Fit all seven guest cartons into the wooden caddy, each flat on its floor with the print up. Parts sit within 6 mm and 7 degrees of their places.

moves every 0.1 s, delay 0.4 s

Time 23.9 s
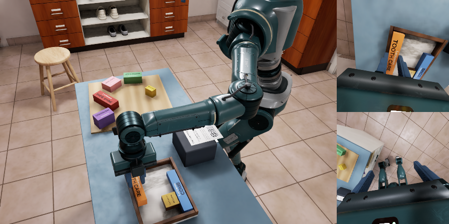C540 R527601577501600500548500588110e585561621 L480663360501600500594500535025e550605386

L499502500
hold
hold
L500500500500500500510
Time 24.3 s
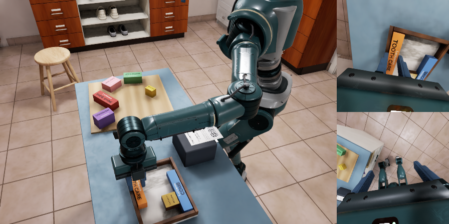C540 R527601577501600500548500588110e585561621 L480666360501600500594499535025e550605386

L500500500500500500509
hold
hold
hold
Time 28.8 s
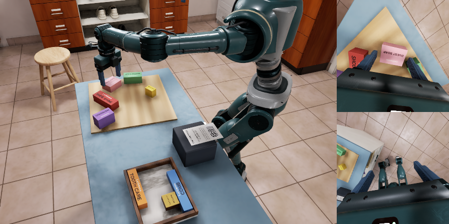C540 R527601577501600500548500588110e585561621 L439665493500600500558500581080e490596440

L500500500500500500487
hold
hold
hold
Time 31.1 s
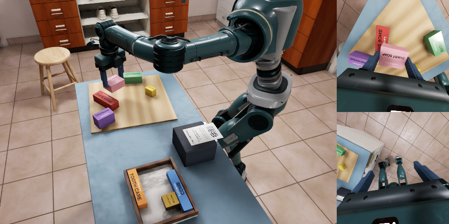C540 R527601577501600500548500588110e585561621 L450650464500600500567500574068e506592410

L519500446500506500500
L519500446500507500500
L519500446500507500500
L518500446499506500500e535514486
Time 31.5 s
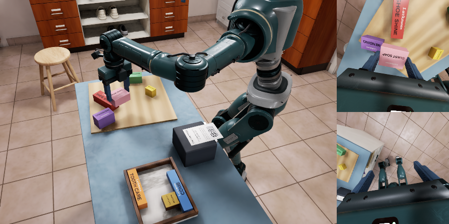C540 R527601577501600500548500588110e585561621 L458649441500600500574500567068e521597397

L518500446499506500500e532514489
L518500446499507500500e528513492
L519500446500507500500
L519500446500506500500
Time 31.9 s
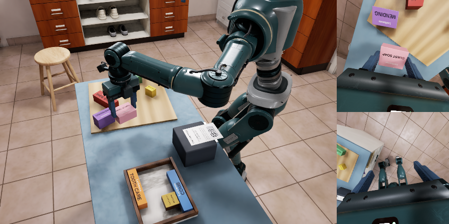C540 R527601577501600500548500588110e585561621 L466649418499600501580500560068e537602389

L519500445499506499500
L518500445499506499500
L519500446499506500500e514503498
L519501446499506500500e511504499
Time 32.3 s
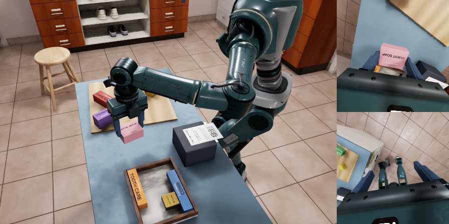C540 R527601577501600500548500588110e585561621 L473649398499600501585500553068e546606386

L519503446500506500500
L518505446500505500500
L518507447499505500500
L516509453499504500500
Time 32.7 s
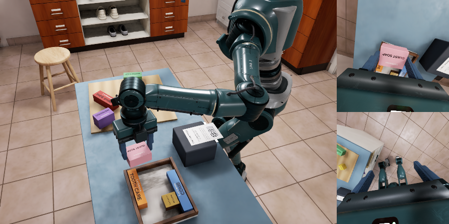C540 R527601577501600500548500588110e585561621 L482650372500600500590500544068e555607385

L512512461499503500500e493500502
L507514475499502500500
L503514488
L500509496
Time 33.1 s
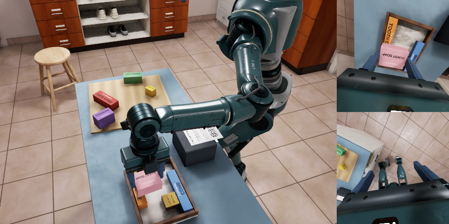C540 R527601577501600500548500588110e585561621 L489652352500600501592499538068e555606385

hold
hold
hold
hold
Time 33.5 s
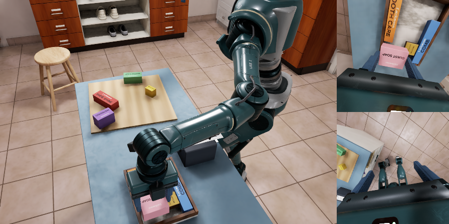C540 R527601577501600500548500588110e585561621 L493658341500600501594500535068e553606385

L500501501499501501500
L500503501
L501504501
L500504501
L500506500
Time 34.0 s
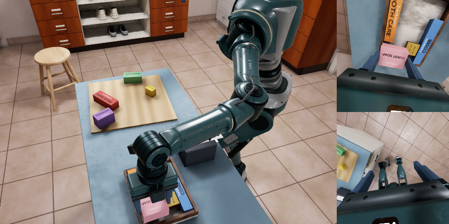C540 R527601577501600500548500588110e585561621 L492658341499600500594501535068e553606385

L500508500
L500510500
L500512500
L500510500
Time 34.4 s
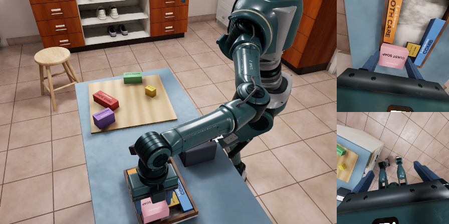C540 R527601577501600500548500588110e585561621 L493660341499600499594501534068e554607385

L500506500
L500503500
L500502500
L500501500
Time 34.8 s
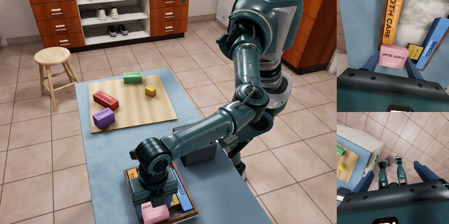C540 R527601577501600500548500588110e585561621 L493665341499600499594501534068e554608385

hold
hold
L500500500500500500510
L500500500500500500508
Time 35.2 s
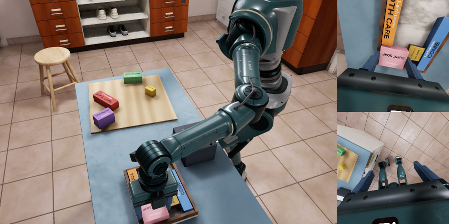C540 R527601577501600500548500588110e585561621 L493666341499600500594501534068e554608385

hold
hold
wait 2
L500492500
L499482502e501499500
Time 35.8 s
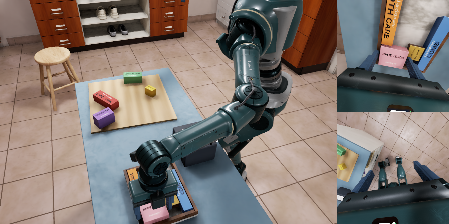C540 R527601577501600500548500588110e585561621 L493666341499600500594501534076e554608385

L494477514500498500500
L488477529500496500495
L483483541500495500500
L480490547501495500495
L478495550501494500500e496504501
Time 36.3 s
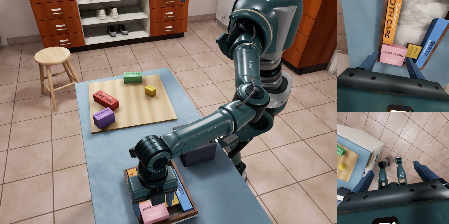C540 R527601577501600500548500588110e585561621 L492660343499600500594501535076e554608385

L477497551501494500495
L477498551501494500500
L478499550501493500495
L478500551501493500500e482498503
